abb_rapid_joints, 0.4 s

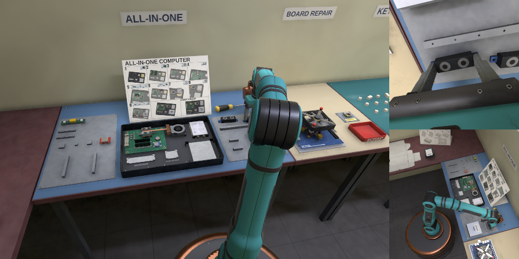R joints 16 6 104 0 70 -27, 678 -182 26, 0 0 -100, -19 98 0, 75. Camera -293 213 786, 75 -8 -65, -7 -100 3
MoveAbsJ [16.4,6.5,103.9,0.1,69.7,-27.4], vmax, fine, tool0;
g_MoveTo 74.6;

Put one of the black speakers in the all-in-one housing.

MoveAbsJ [16.2,5.2,100.4,0.1,74.4,-27.1], vmax, fine, tool0;
g_MoveTo 65.0;
